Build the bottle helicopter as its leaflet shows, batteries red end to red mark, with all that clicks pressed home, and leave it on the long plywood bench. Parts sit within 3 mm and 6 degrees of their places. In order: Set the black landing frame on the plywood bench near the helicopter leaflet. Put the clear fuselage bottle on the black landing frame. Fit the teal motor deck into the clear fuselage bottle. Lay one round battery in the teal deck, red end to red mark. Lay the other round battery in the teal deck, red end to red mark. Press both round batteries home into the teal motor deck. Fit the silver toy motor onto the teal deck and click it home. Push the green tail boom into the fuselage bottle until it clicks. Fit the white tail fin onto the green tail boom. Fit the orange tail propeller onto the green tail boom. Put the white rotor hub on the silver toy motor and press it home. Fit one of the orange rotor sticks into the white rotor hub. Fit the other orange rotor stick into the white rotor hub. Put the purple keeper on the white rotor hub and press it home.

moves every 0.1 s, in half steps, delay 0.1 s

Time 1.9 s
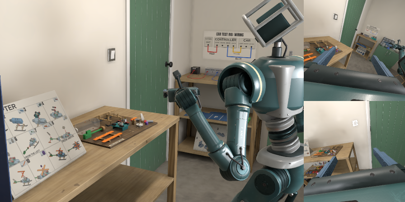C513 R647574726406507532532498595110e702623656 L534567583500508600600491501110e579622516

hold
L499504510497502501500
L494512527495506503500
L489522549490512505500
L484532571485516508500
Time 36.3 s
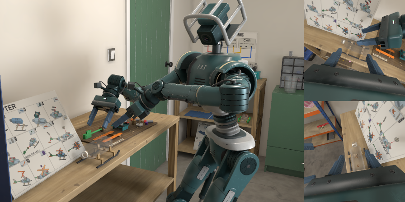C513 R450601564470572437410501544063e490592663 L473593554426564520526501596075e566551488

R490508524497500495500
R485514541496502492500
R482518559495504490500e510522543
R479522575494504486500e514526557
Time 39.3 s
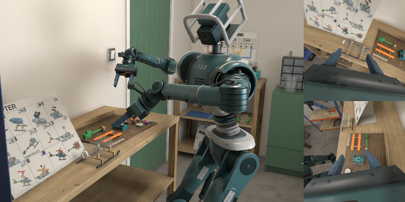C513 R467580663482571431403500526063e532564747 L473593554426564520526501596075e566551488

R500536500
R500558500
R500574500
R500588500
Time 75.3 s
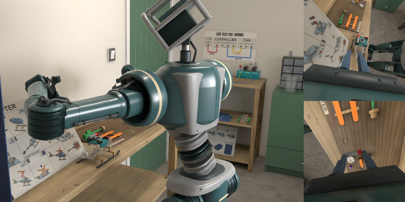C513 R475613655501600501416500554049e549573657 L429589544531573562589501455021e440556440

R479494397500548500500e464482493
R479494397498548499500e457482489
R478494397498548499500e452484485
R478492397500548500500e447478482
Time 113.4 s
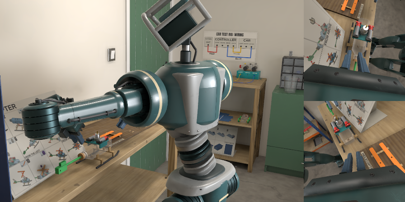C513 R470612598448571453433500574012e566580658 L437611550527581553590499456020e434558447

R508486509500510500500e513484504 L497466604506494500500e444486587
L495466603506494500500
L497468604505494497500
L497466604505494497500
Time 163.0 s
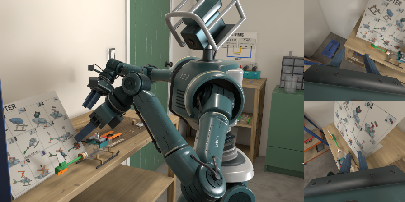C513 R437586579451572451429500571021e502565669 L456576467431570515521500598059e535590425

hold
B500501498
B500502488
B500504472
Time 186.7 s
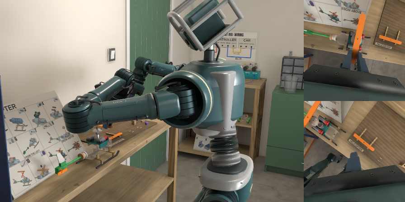C513 R475595611464592486463500593000e548563669 L461600560465592517546501589017e450565483

L502516501e499496496
L500516500
L500518500
L500516500
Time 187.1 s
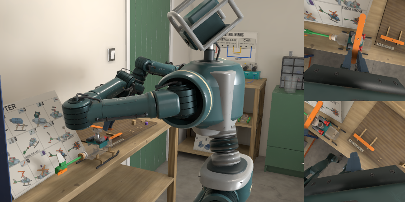C513 R476595611464592486463500593000e548563669 L461602560464592516545502589017e450564483

hold
L500502500
hold
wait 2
L500500500500500500510
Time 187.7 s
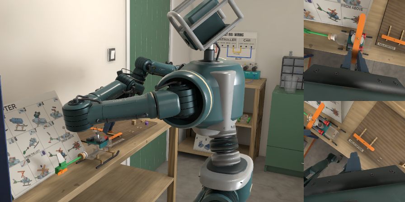C513 R476595611464592486463500593000e548563669 L461604560464592516545502589017e451565483

hold
hold
hold
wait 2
R496512513496490505530 L501482498
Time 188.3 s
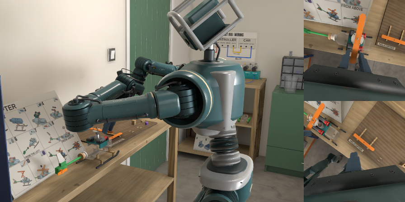C513 R476595611464592486463500593000e548563669 L461604560464592516545502589027e451565483

R492526527493480508500 L497466497502504501500
R487542542488470513500 L491454489506518506500
R484554552484460518500 L484452476511534512500
R483562562483452522500 L479452466516546517500
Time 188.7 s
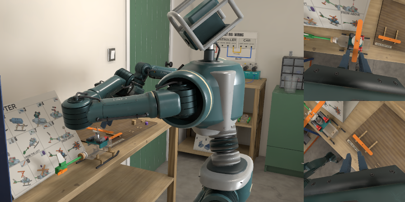C513 R473602618462588473447503585024e555567671 L459597559463590522553501585027e451562480

R481566567482450524500 L476452463519552519500
R482562564483452522500 L476454461522554517500
R485554556485458521500 L478454462522554515500
R490540539489468515500 L481454461523554513500
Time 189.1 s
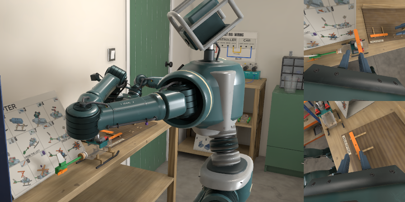C513 R469615631462576447421503561030e565574672 L455587550467581548581499558027e459560455

R494526525493480510500 L481452461524554512500
R498512512496488505500 L482454463524550512500
L484462470520542508500
R499500502 L488472477515530507500
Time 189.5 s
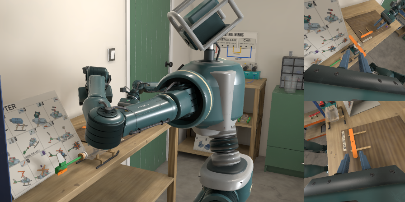C513 R468620636465570438413501550030e563579670 L451578542484569571597499524027e476558434

L492482485511520505500
L496492492
L501498498502504501500
hold
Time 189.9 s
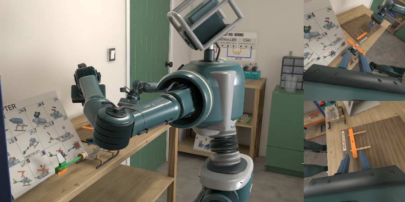C513 R468620636465571438413500550030e563579670 L450574540492564577599500511027e482557429

hold
R495508490
R490518478
R487528469502500501500
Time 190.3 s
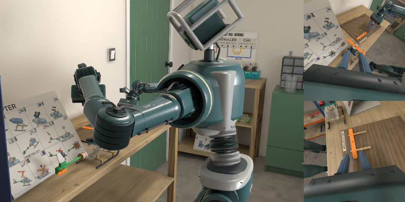C513 R467622634465571438413501550030e562580670 L450574540492564577599500511027e482557429

R485532468
R491532476
R495532488
R497528497
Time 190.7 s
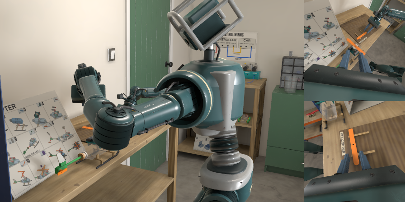C513 R465628629465571439413500550030e560582668 L450574540492564577599500511027e482557429

R498522499499500502500
R500514500
hold
hold
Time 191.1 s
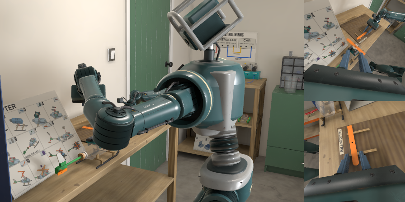C513 R465632629464571439413499550030e559584667 L450574540492564577599500511027e482557429

R500498500500500500495
hold
R500500500500500500495
R500500500500500500495
hold
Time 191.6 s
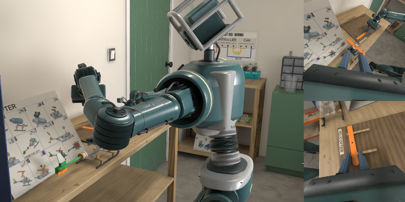C513 R465632629464571439413499550024e559584667 L450574540492564577599500511027e482557429

R500500500500500500495
hold
R500500500500500500495
hold
R500500500500500500495
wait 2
R500482500
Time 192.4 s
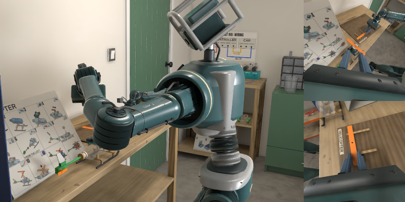C513 R465632629464571439413499550017e559584667 L450574540492564577599500511027e482557429

R500462500
R501438498
R499424491
R495418469
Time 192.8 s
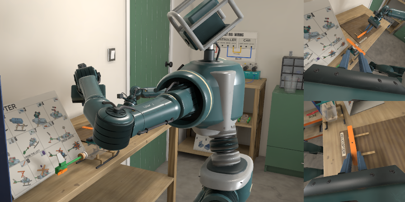C513 R465625629464571439413499550017e560581668 L450574540492564577599500511027e482557429

R490422445498498499500
R484436422
R482450409499496497500
R482456402
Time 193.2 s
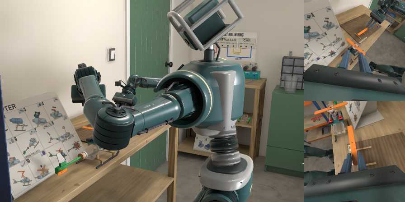C513 R463608618465571438413500549017e555577669 L450574540492564577599500511027e482557429

R481456404498496499500
R481456406e443482482
R481456404498496499500
R483456405
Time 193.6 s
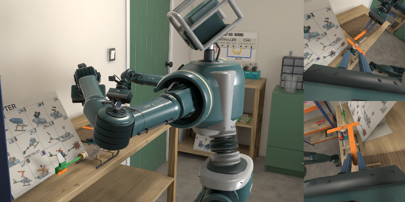C513 R459599597468570437412501547017e543575665 L450574540492564577599500511027e482557429

R484462409498496499500
R487492427
R490522451
R495534475
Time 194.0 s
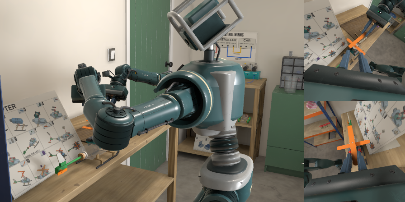C513 R456592578470570436410502544017e530572659 L450574540492564577599500511027e482557429

R498532493
R500518500
hold
hold
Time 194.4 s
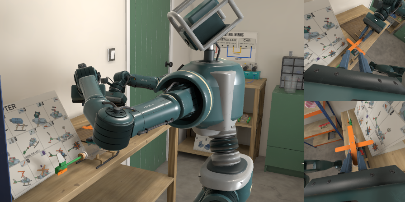C513 R455598575470570435410502544017e529575657 L450574540492564577599500511027e482557429

hold
R499500502
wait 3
R501502498503500499500
R501502498504500499500
R501506498504500499500
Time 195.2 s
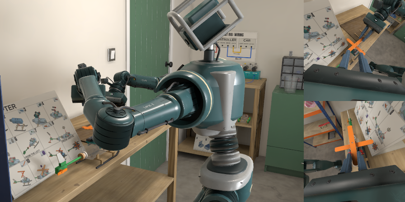C513 R455598575470571436410502544017e529575657 L450574540492564577599500511027e482557429

R503510499
R501514498
R500516500
R500516500
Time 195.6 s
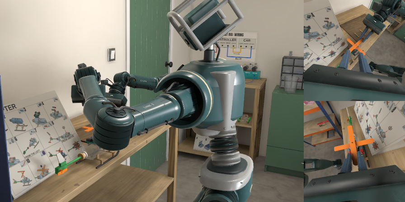C513 R456600575470572437410501544017e529575657 L450574540492564577599500511027e482557429

R500514500
R500510500
hold
hold
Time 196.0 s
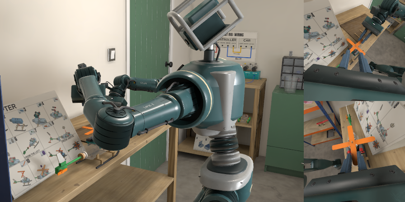C513 R456603575470572437410501545017e529577657 L450574540492564577599500511027e482557429

hold
hold
R500500500500500500510
hold
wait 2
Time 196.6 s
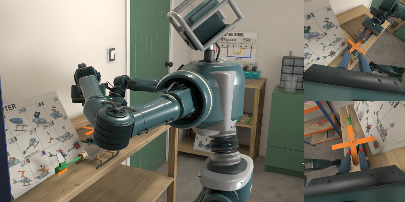C513 R456603575470572437410501545027e529577657 L450574540492564577599500511027e482557429

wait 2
Re501512496
Re500532487
Re499552477
Re501560471
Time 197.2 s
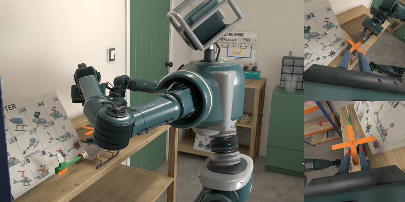C513 R456603575470572437410501544027e529580655 L450574540492564577599500511027e482557429

Re500558466
R500500500e499556464
Re498554460
Re498542466
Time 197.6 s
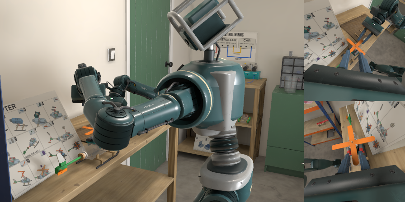C513 R456603575470572437410502544027e530592649 L450574540492564577599500511027e482557429

hold
hold
R500496500
R500486500
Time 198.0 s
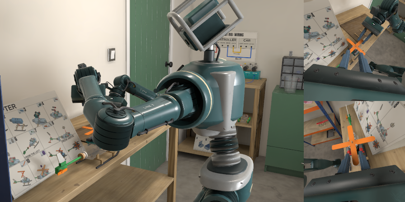C513 R456603575470572437410502544027e529598644 L450574540492564577599500511027e482557429

R500474500
R500456500
R500444500
R500442500
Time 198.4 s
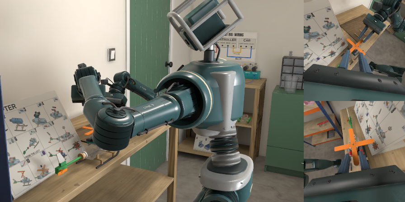C513 R456598575470572437410502544027e527595645 L450574540492564577599500511027e482557429

R500446500
R500458500
R501472498
R498486499
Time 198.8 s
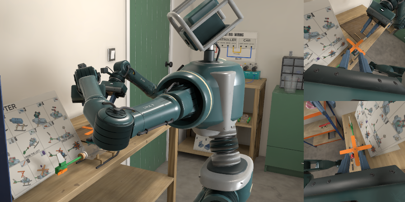C513 R456587575470572437410502544027e523589645 L450574540492564577599500511027e482557429

hold
R500500500
hold
hold
R499502502e503508497
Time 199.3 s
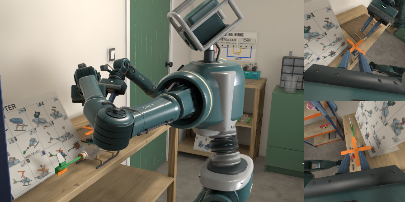C513 R456585575470572437410502544027e522588645 L450574540492564577599500511027e482557429

R499504510496504501500e509514499
R498506520492508500500e516520503
R498508533490510499500e525526506
R497510543485514500500e534534506
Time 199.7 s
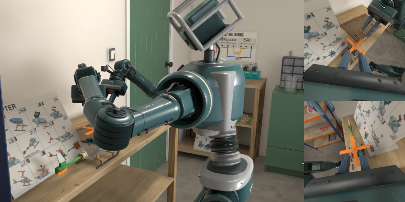C513 R455586578468569436412504548027e524590645 L450574540492564577599500511027e482557429

R499516556484520499500e545542510
R502524570484524499500e554546508
R504528581482528499500e564546509
R511534593482530497500e575548508
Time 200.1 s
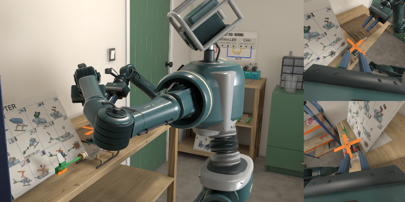C513 R455590591458562433421511560027e534599647 L450574540492564577599500511027e482557429

R519542606484534497500e582546506
R529548616489538496500e591542505
R538550621491538495500e597534505
R550552624495540496500e599526504
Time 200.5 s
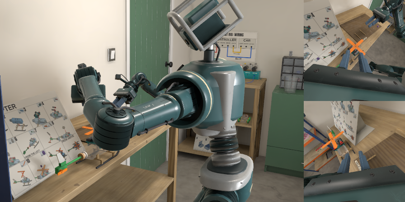C513 R460599615443556440439520577027e551609648 L450574540492564577599500511027e482557429

R560552625499540496500e604518503
R570546624504538493500e602508502
R577538618507536492500e598498501
R579532610511534493500e594492500
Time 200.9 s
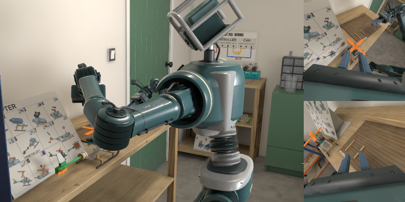C513 R474609642430559459465522591027e574613649 L450574540492564577599500511027e482557429

R579526602513530493500
R577516591515526492500
R572506579517522493500e568472502
R563500568517520493500e560470502
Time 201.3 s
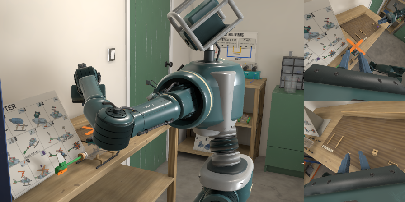C513 R491614663427565481487514598027e593610649 L450574540492564577599500511027e482557429

R554498556514516494500e549472503
R545494545513512493500e539476504
R536492534510508495500e530478503
R526494525509506497500e523484501
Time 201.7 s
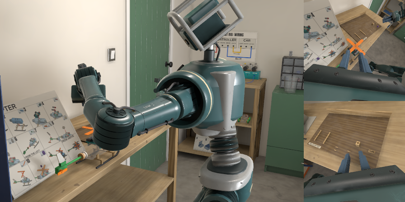C513 R502613675428570496498504600027e604604649 L450574540492564577599500511027e482557429

R516496515507504498500e515490500
Re506494502
hold
hold
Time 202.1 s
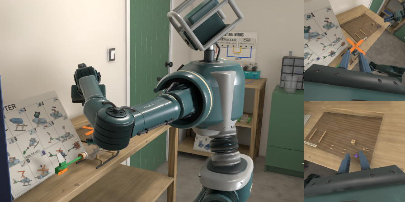C513 R505612678429571500500500600027e607602650 L450574540492564577599500511027e482557429

R500516500500500500506
R500532500
R500538500
R500532500
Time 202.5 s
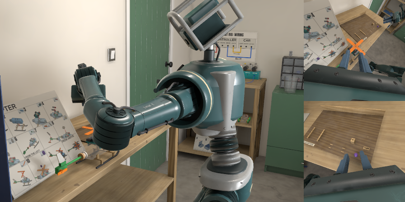C513 R505617677429571500500500600033e608603648 L450574540492564577599500511027e482557429

R500518500
hold
hold
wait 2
R491510501
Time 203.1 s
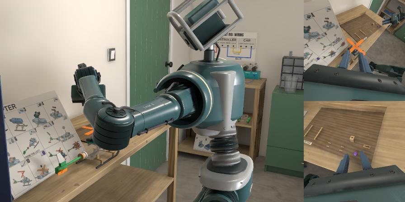C513 R505620677429571500500500600033e608604647 L450574540492564577599500511027e482557429

R481520500
R473530500
R469536499
R477536501
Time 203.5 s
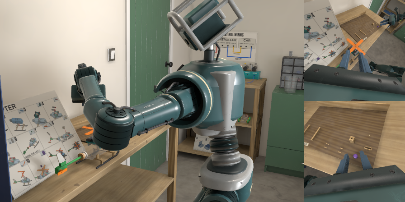C513 R501625677429571500500500600033e606605647 L450574540492564577599500511027e482557429

R489532501
R498526499
R500522500
R500514500
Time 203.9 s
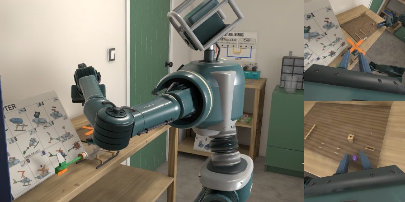C513 R498631677429571500500500600033e604607647 L450574540492564577599500511027e482557429

hold
hold
R500500500500500500467
hold
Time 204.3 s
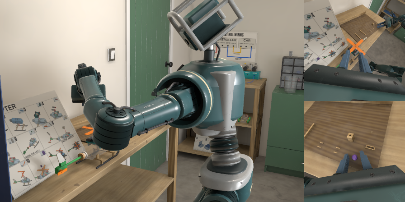C513 R498633677429571500500500600033e604608646 L450574540492564577599500511027e482557429

hold
hold
hold
hold
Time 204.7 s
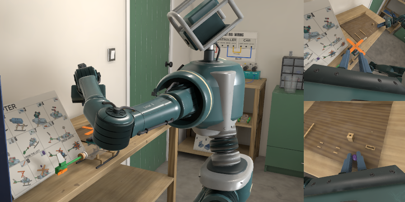C513 R498633677429571500500500600015e604608646 L450574540492564577599500511027e482557429

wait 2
R500482500 L500484500
R497464495500498500500 L500466500
R487456473498492499500 L500444500
R477458447498484499500 L500428500
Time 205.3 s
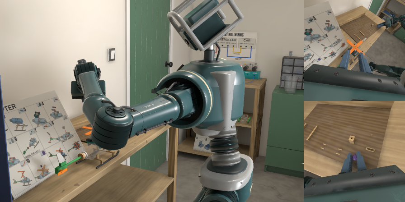C513 R498628676429571499499500600015e604606647 L450569540492564577599500511027e481557430

R467462423500478500500e490494514 L500414500e472484523
R459468408500476500500e468502515 L500404500e466478527
R456470405500474500500e457504518 L502400501
R456470405500472500500e450504518 L502404501
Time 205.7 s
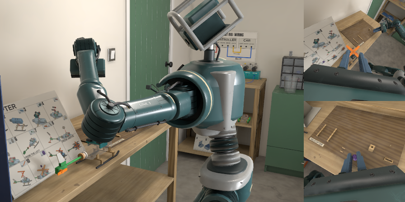C513 R490620659430571488483500599015e599605651 L450550539491564576599500511027e475554434

R459470403500472500500e445502514 L500414500
R461470404498474499500e438506512 L500426500501502498500
R461470404498474499500e429508507 L500446500
R458470405500474500500e422510501 L500466500500500500500
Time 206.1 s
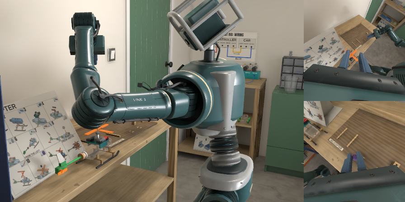C513 R481613639435571474464500593015e587606655 L450532540492564576599499510027e468548442

R458468405499474502500e416510495 L500484500
R459470403499472502500
R459470403500472500500
R460470406500474500500
